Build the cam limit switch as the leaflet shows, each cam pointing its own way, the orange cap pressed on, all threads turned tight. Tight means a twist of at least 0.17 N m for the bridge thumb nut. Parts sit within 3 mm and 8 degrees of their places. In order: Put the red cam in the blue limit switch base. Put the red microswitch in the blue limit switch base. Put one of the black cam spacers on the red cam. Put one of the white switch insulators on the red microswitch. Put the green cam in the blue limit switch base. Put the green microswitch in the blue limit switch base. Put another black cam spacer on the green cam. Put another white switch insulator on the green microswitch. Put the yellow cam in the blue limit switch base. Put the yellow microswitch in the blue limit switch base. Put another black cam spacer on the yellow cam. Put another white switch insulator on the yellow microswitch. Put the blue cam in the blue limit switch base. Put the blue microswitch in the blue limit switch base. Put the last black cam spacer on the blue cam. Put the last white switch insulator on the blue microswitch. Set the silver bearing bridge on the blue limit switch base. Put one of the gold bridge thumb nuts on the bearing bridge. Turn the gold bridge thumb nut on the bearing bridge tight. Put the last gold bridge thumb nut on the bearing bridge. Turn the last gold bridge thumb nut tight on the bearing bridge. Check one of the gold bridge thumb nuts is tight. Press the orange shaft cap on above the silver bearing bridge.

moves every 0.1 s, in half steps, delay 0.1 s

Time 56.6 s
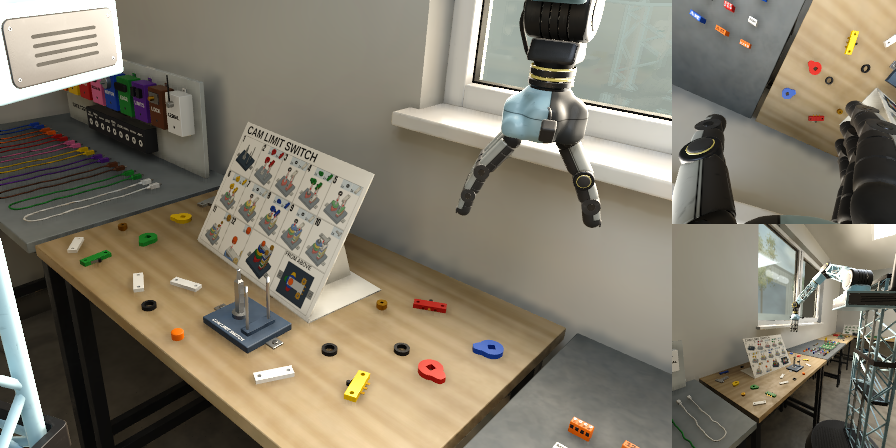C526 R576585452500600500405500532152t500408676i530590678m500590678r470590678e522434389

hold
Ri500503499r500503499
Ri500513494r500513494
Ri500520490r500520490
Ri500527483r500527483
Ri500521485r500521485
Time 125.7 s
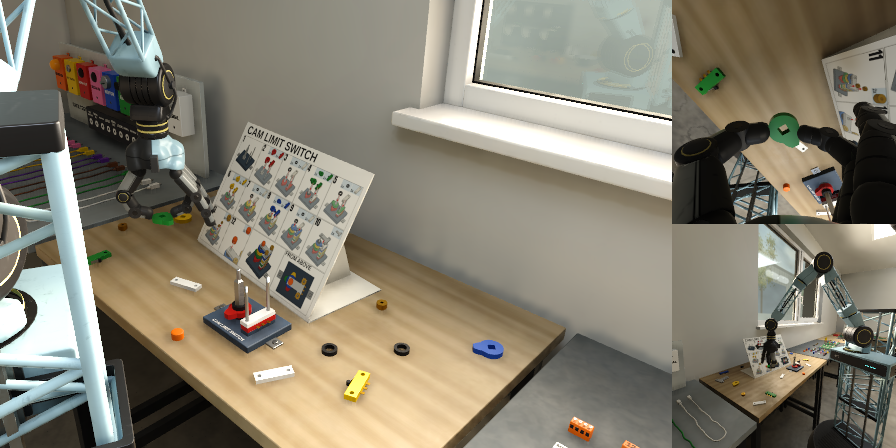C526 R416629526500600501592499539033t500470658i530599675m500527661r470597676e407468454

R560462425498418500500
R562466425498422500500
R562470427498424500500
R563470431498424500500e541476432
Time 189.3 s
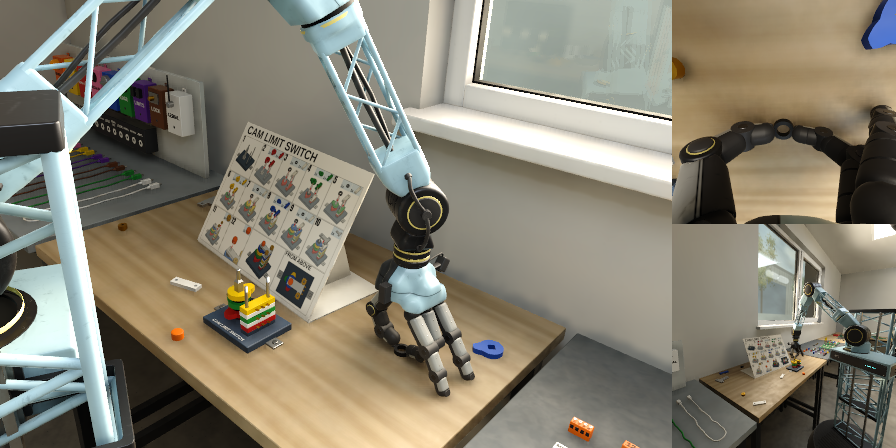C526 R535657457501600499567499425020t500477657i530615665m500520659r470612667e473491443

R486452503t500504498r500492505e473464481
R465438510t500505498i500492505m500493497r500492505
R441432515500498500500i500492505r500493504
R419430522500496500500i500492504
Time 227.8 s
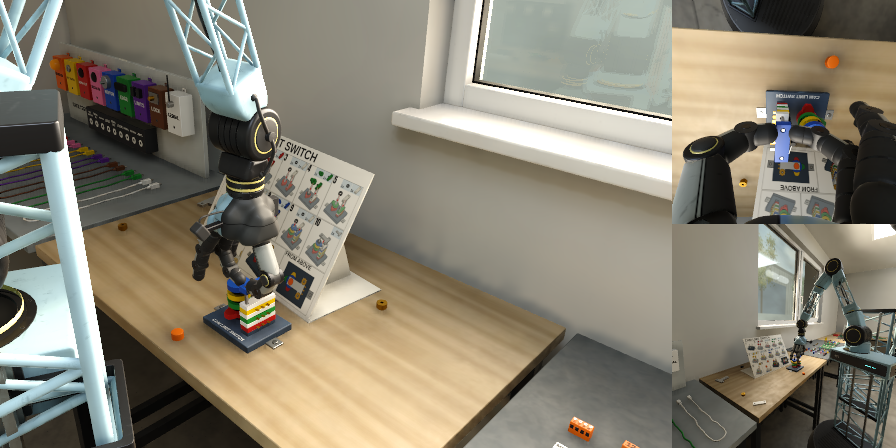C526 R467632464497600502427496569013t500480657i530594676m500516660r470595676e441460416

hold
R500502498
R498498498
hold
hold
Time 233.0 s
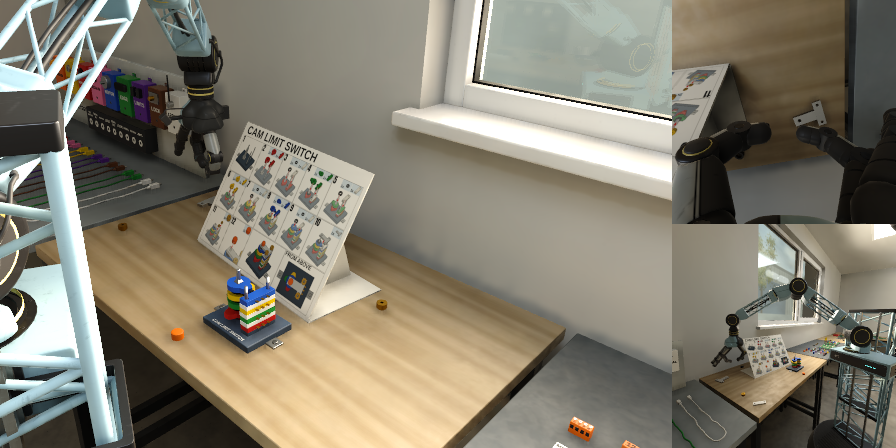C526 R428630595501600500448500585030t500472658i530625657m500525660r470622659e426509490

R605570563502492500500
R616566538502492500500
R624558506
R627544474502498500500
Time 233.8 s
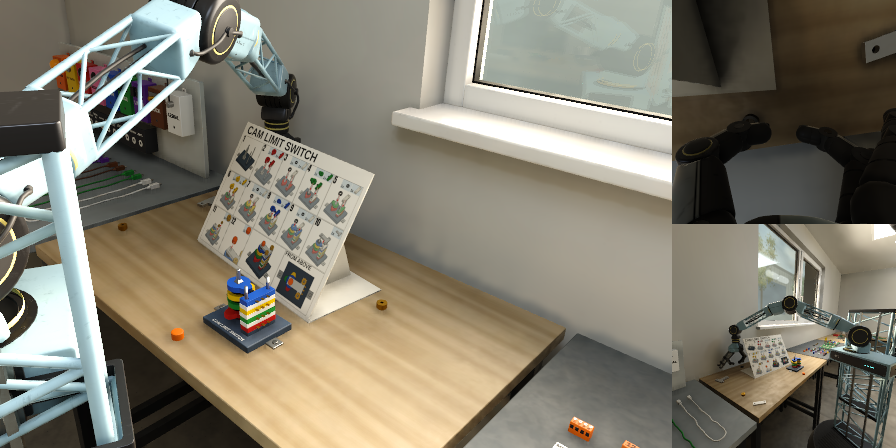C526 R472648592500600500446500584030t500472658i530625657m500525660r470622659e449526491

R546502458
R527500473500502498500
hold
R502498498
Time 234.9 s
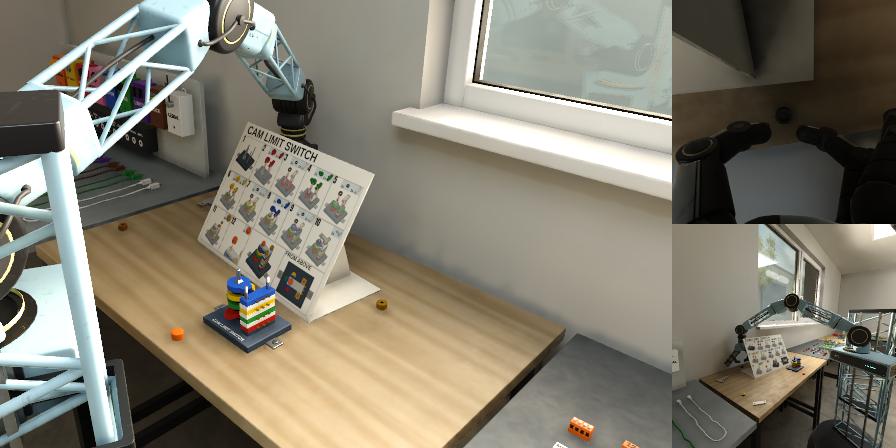C526 R479648586500600500447500585030t500472658i530625657m500525660r470622659e452523488

R496532500
R496540502
R498540502
R498530502
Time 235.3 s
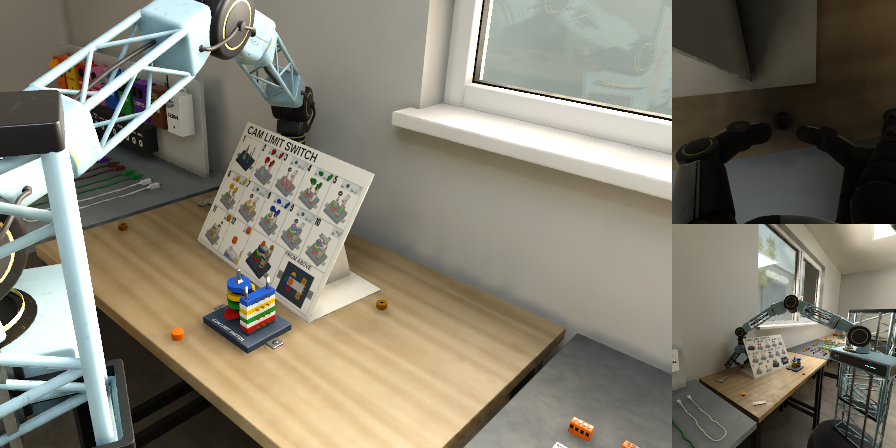C526 R478653586500600500447500585030t500472658i530625657m500525660r470622659e452526489

R500518500t500503500m500497500r500502498
Rt500505500m500495500
R500504498t500505500m500495500
Rm500495500r500503497
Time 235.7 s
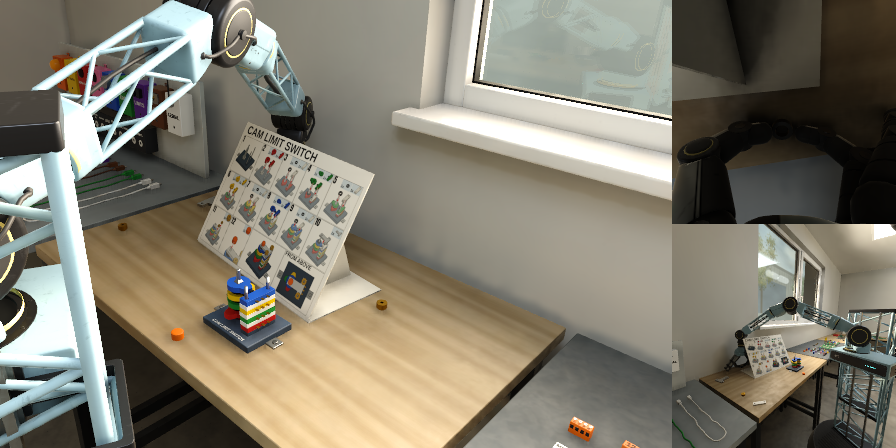C526 R478658587500600500447500585024t500475658i530625657m500522660r470621660e452528490

Rt500503500m500495500
Rt500499500i500499501m500498499r500503497
Rt500501498i500495504m500495497r500501499
Ri500493506r500498502
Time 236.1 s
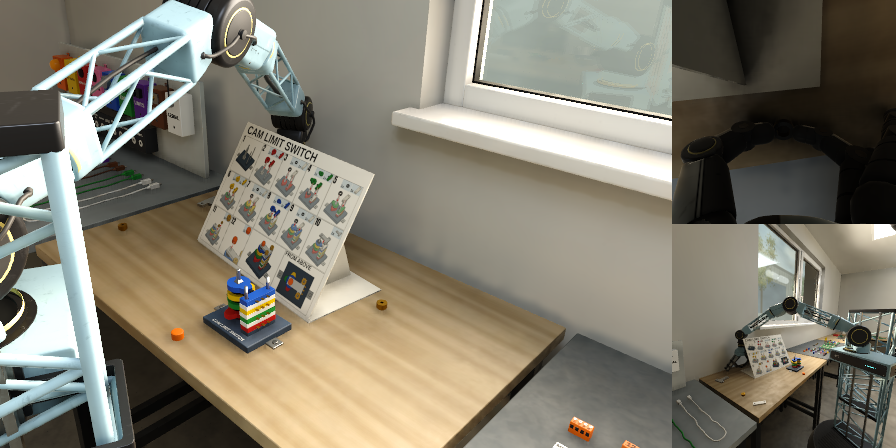C526 R478658587500600500447500585020t500476658i530624657m500520661r470621661e452528490

Rt500503499i500492506m500495498r500497503
Ri500493506r500497503
Ri500492505r500496503
Rt500504499i500492505m500494498r500496503
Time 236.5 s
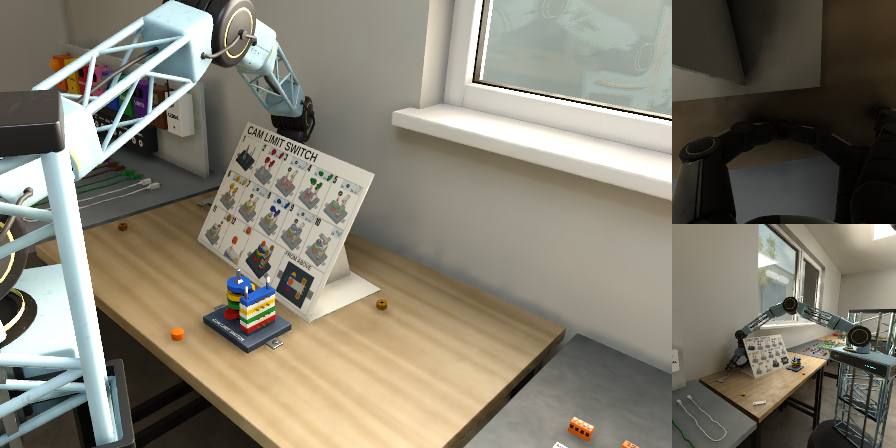C526 R478658587500600500447500585019t500476657i530616664m500519660r470616664e452528490

R500492500i500492505r500494504e506498496
R498480500
R488466509498502500500t500505498i500493504m500494498r500494504
R471458523i500492505m500493497r500493504
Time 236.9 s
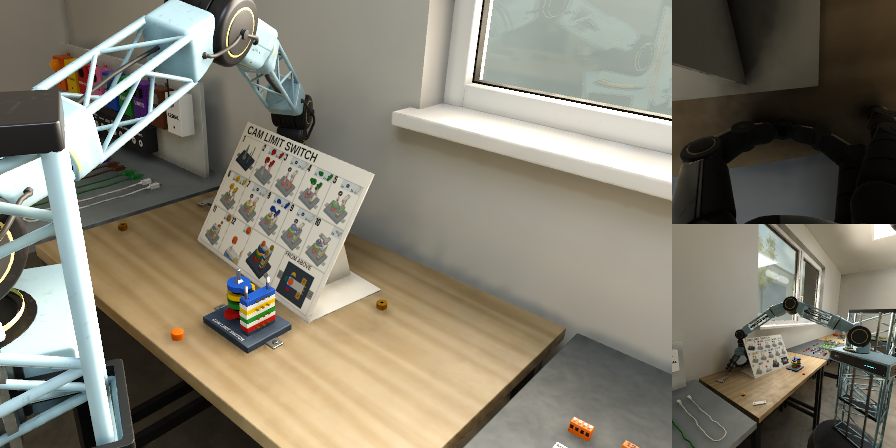C526 R478655587500600500447500585018t500477658i530608669m500518660r470610668e453527490

R442466545500504500500i500492504r500493504
R419480560500506500500i500493504r500494503
R404492571500508500500i500493503r500494503
R400494573500506500500r500494503
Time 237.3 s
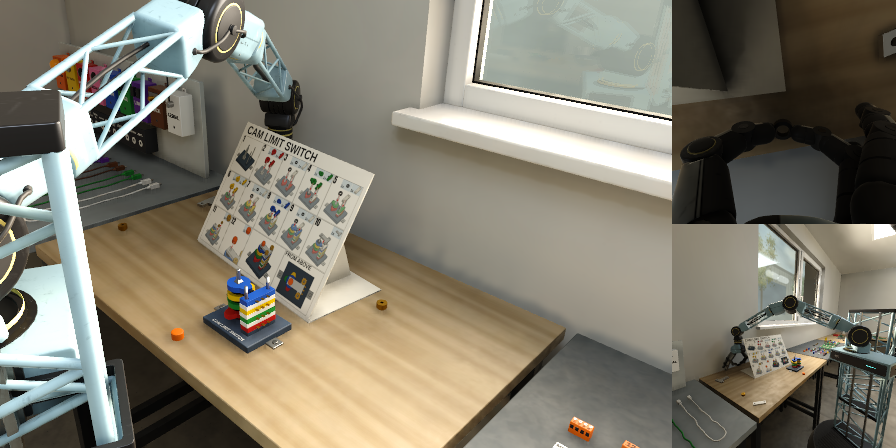C526 R465649596500600500450500587018t500477658i530599674m500518660r470602673e443529495

R395490563500504500500i500497502r500494503
R390482547
R389472509
R395460473502494500500
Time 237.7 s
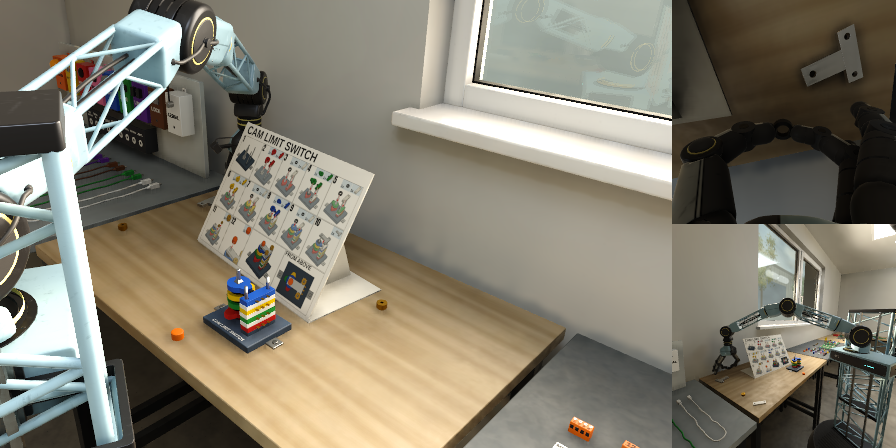C526 R444647607500600500453500588018t500477658i530595676m500519660r470596676e431531500

R403452441502490500500
R411452426500486500500e476396455
R420454416498486500500
R426454410498486502500
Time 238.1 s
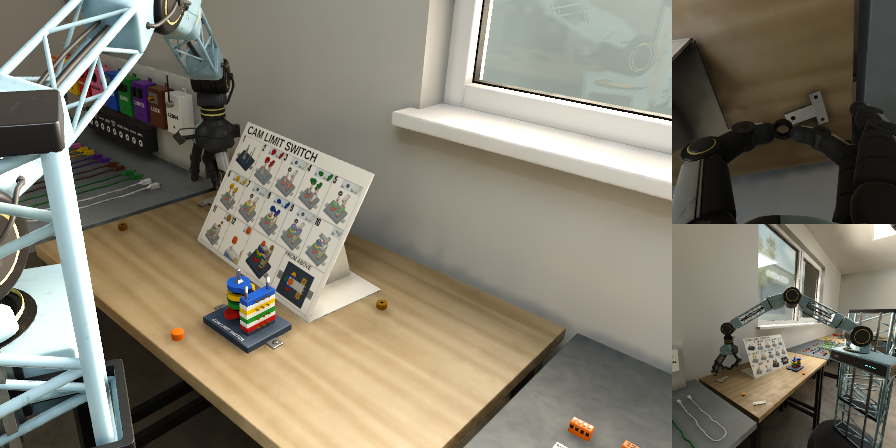C526 R427639597501600501448500585018t500477658i530595676m500519660r470596676e426515494

R428452406498486502500
R430452407498484502500
R432454407498484500500
R437454403498488500500
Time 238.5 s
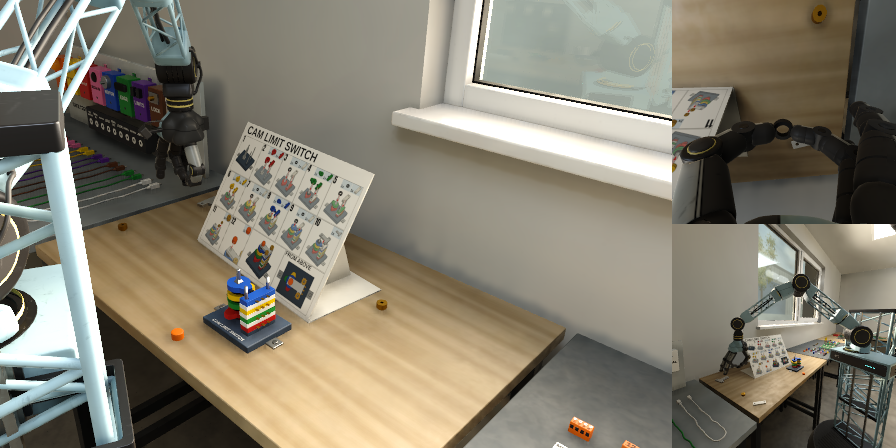C526 R411629577500600501438499578018t500477658i530595676m500518660r470596676e420492479

R455460396498498500500
R481466387498512502500
R514478383498526502500
R538488384498538502500
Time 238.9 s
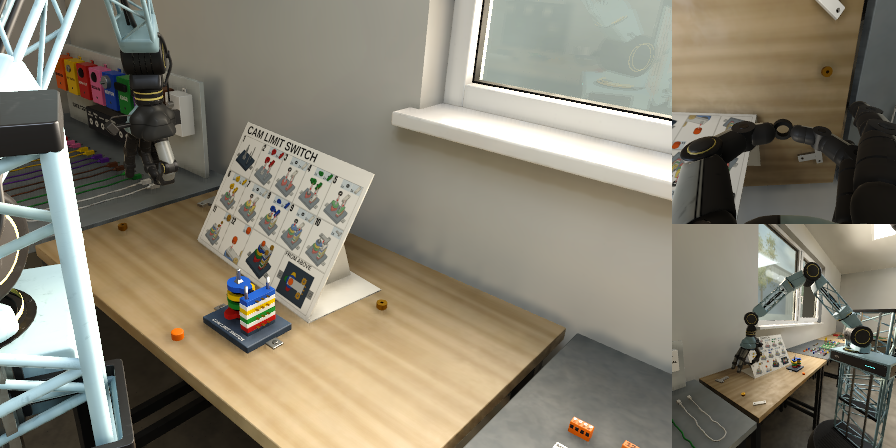C526 R404622555500600501439499580018t500477658i530595676m500518660r470596676e416477464

R555498389498546502500e509452432
R567502395498550502500e511460436
R575504400498552500500e511466442
R577506402498552500500
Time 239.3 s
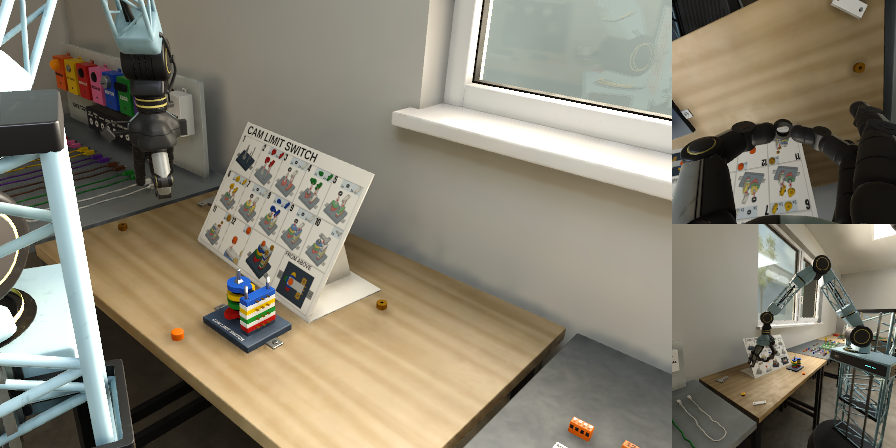C526 R415621533500600501467499594018t500477658i530595676m500518660r470596676e417468450

R577508402498552500500
R579508402498552500500
R577508404498552500500
R577508402498554500500
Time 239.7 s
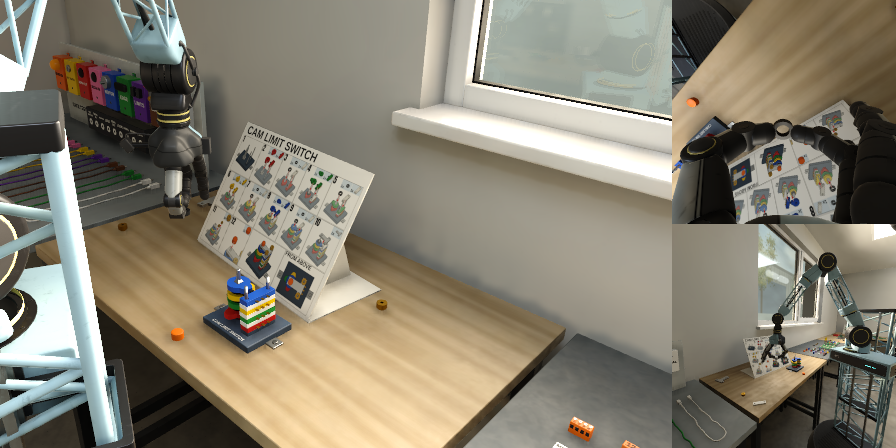C526 R431623514500600501503499600018t500477658i530595676m500518660r470596676e419463440

R577508402498554500500
R577506404498552500500
R575508404498552500500
R575508406498550500500
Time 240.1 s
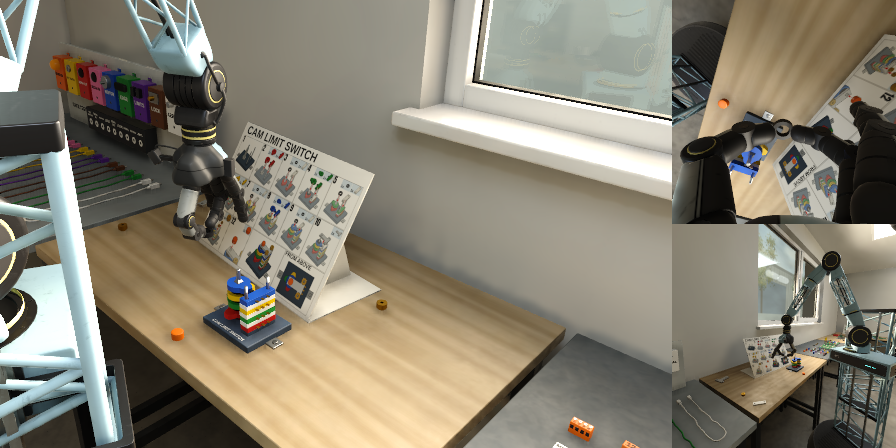C526 R447624495500600500539500592018t500477658i530595676m500518660r470596676e421460432

R568506415500546498500
R555506431500538498500
R536510454498526498500
R521514473498514500500
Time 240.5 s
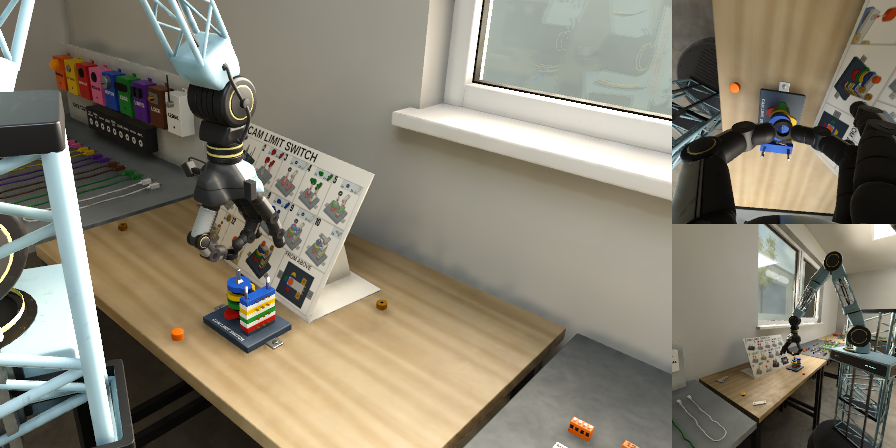C526 R460626479500600501565499576018t500477658i530595676m500518660r470596676e424459428

R511512489498506500500
hold
hold
hold
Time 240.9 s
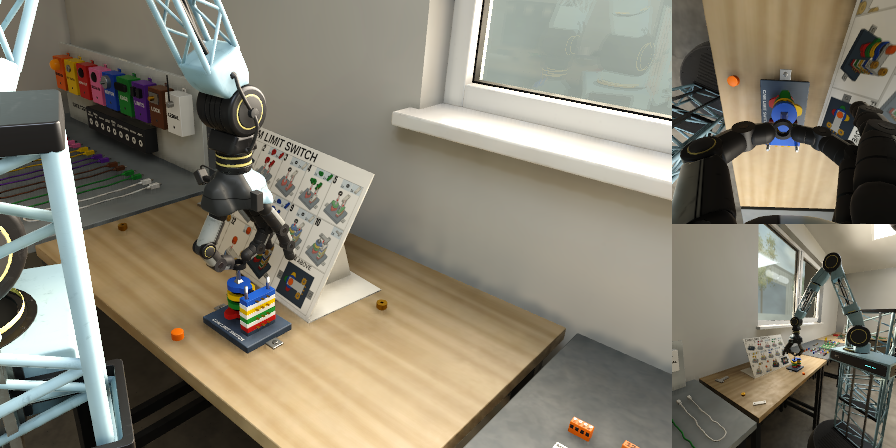C526 R462627476500600500569500573018t500477658i530595676m500518660r470596676e425459429

hold
R498500502502500498500
R498502504
R498504504502500498500
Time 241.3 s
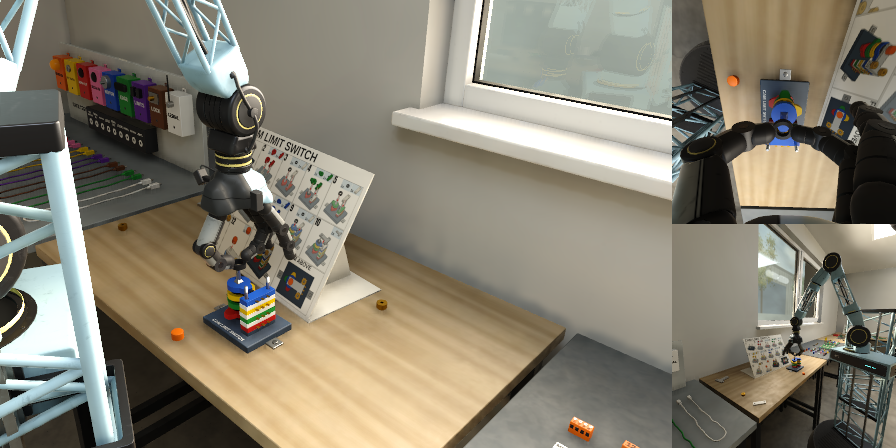C526 R462627477501600501569499573018t500477658i530595676m500518660r470596676e425459429

R500506502
R500512500
R500520500
R500530500
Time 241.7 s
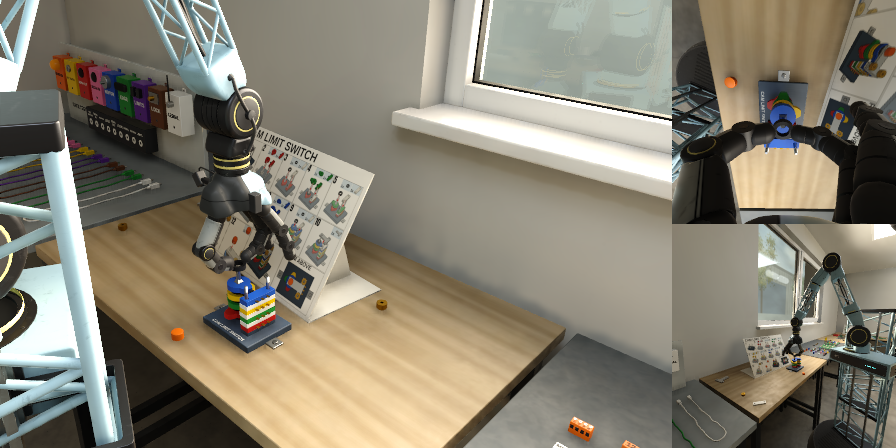C526 R462629477501600501569498573018t500477658i530595676m500518660r470596676e425459430

R500534500
R500528500
R500518500t500504498m500495498r500499500
Rt500501499m500498499
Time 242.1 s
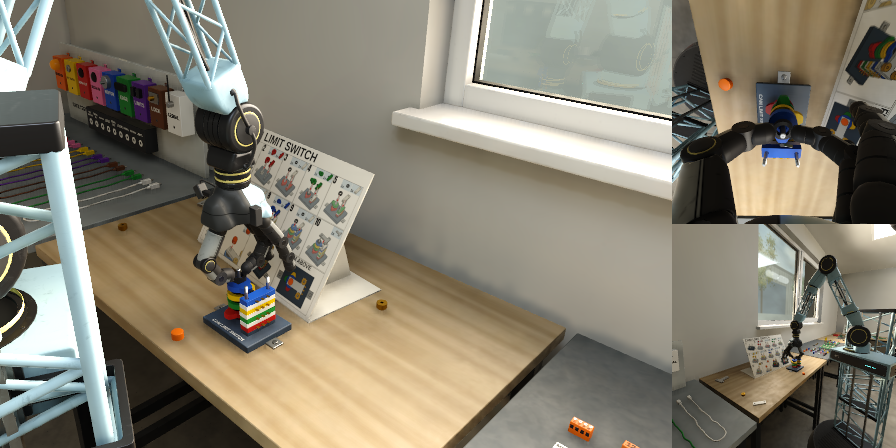C526 R462635477501600501569499573018t500477658i530595676m500519660r470596676e429463435

Rt500499500m500501500r500501500
R500498500r500501500
Rt500498500m500502500
Rt500496500i500512493m500505500r500512494
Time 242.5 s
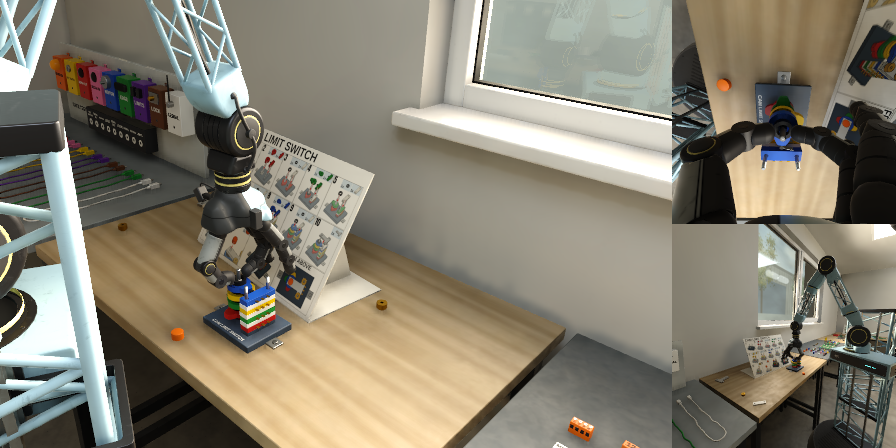C526 R462636477501600501569498573019t500477658i530595676m500519660r470596676e429463435

Rt500496500i500518490m500506500r500517490
Ri500520488r500520487
Ri500517488r500516488
Ri500512491r500511491
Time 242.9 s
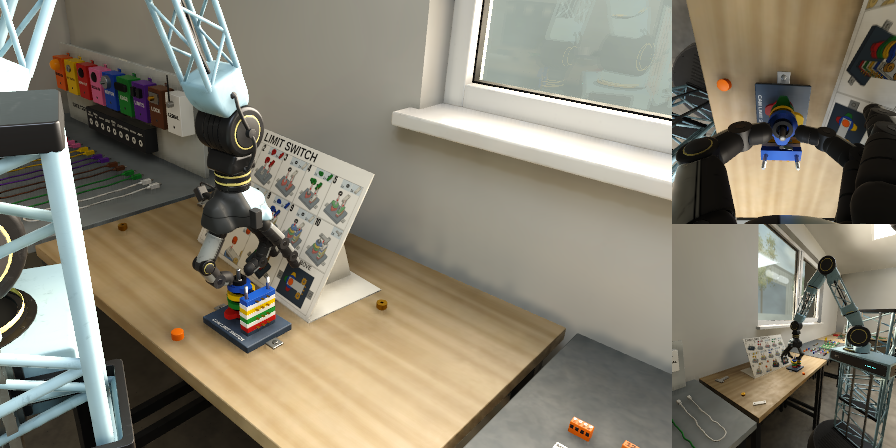C526 R462636477501600501569498573029t500473658i530614666m500525660r470615665e429463435

R500494500i500508493r500507494
R500480500
R496460502t500504500i500501499m500496500
R492440504t500502500i500503497m500497499
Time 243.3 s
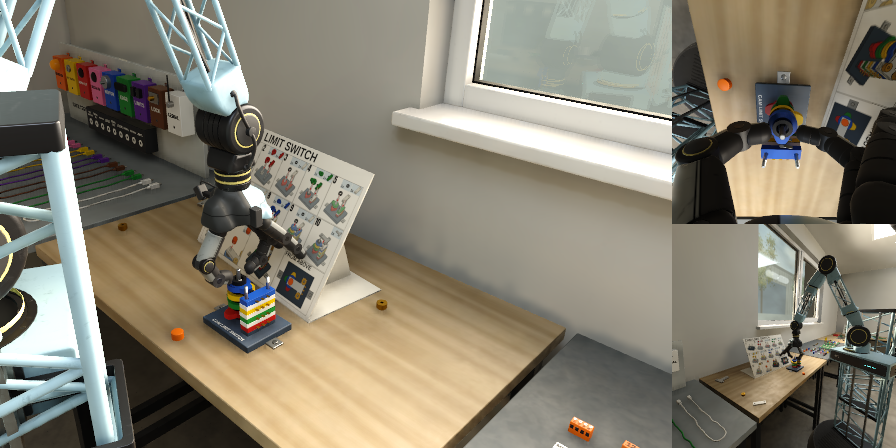C526 R462633477501600501569498573029t500472658i530620661m500525660r470624658e427461432

R469446519500506500500m500499500r500501499
R434472541500512500500t500499500i500504496m500499500
R403504561498518500500t500501500i500503497m500496499r500499501
R390520571498520500500t500501500i500505496m500499500r500501500e464512546
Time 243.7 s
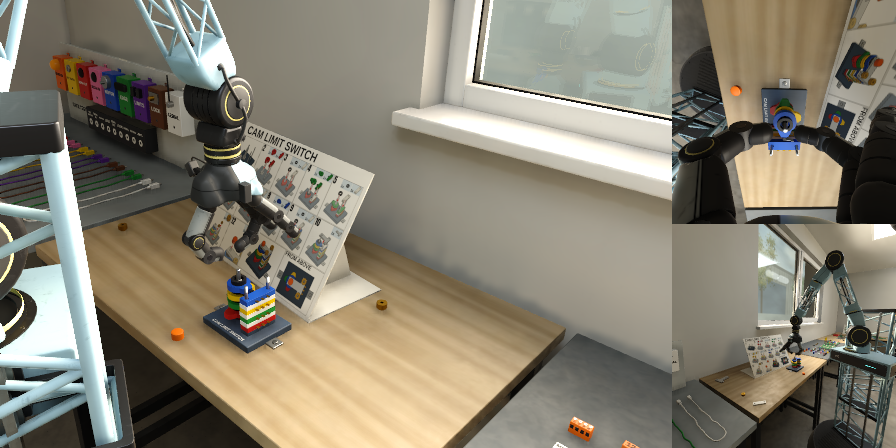C526 R453625482501600501572498569025t500474658i530620661m500523660r470624657e417458430

R386526571500522502500m500499500
R386528571500522502500t500503499i500503497m500497499r500497502
R386530571500522502500t500501500i500503497m500499500r500499500
R386528573500520500500t500501500i500504496m500501500r500502498
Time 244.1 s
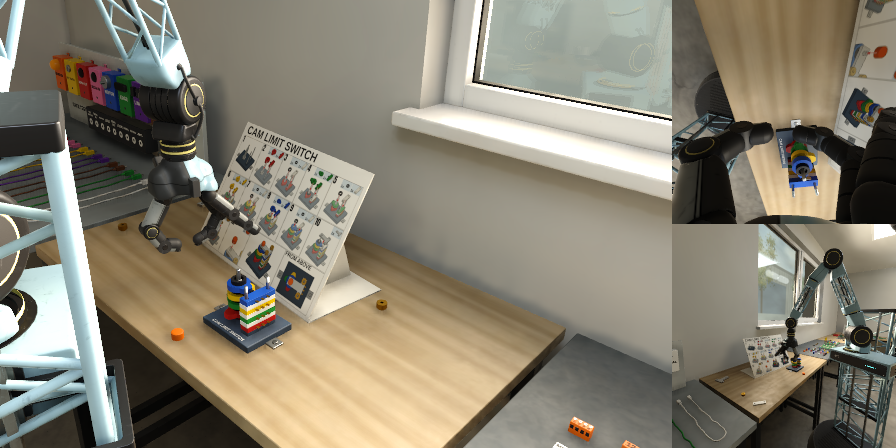C526 R430630496502600500582499557020t500476658i530621660m500520659r470621660e409462442

R386528571502522502500i500505496m500502501r500503497
R386528571502522502500
R386528571502522502500r500503497
R386528573502520500500i500501499r500503497
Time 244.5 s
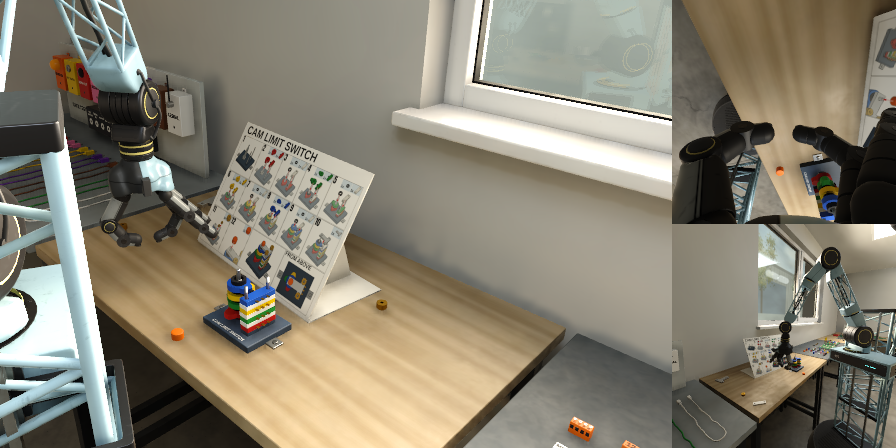C526 R407636510501600500590499544022t500476658i530624657m500521660r470619662e396468453

R386528573502520502500r500503497
R386528573500520502500r500503497
R388528571500522502500r500503497
R389528569502522500500
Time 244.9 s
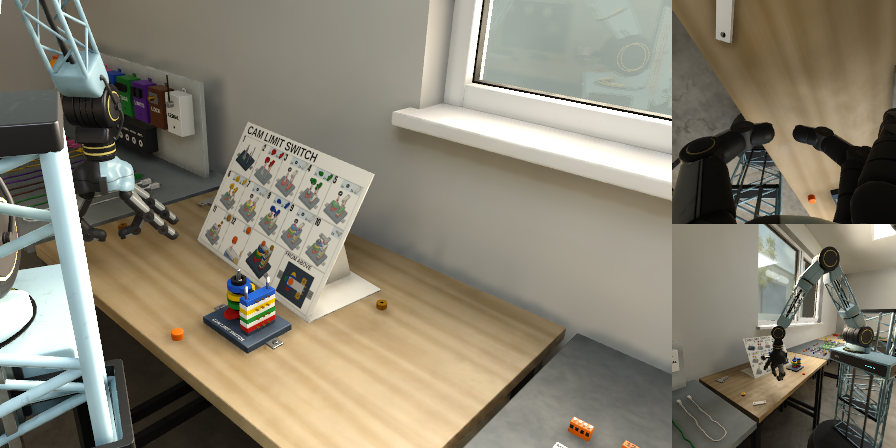C526 R384642524501600499595500530022t500476658i530625657m500521660r470617664e380476463

R395526565502520500500r500505496
R411522558502516502500r500506495
R432516545502512502500r500506495
R455510528502508502500r500505496
